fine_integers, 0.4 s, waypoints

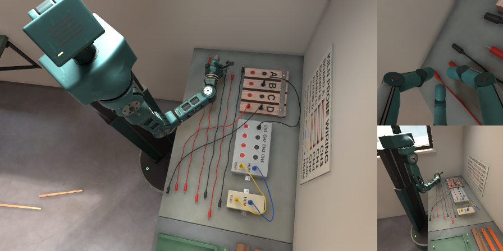R 14 478 94, -42 64 -65, 36 -54 -76, 23, tips 0 -20 152, 18 10 153, -17 10 153. Base. Camera 550 -42 1247, -33 15 -93, 70 70 -14
1439,47805,9412,-21943,-6657,3050,2342,0,-1956,15248,1758,1015,15259,-1747,1009,15251,0,0,0

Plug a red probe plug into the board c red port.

1441,47824,5606,-21944,-6661,3043,2338,0,-1985,15274,1706,1043,15248,-1692,1050,15240,-3,-2,2
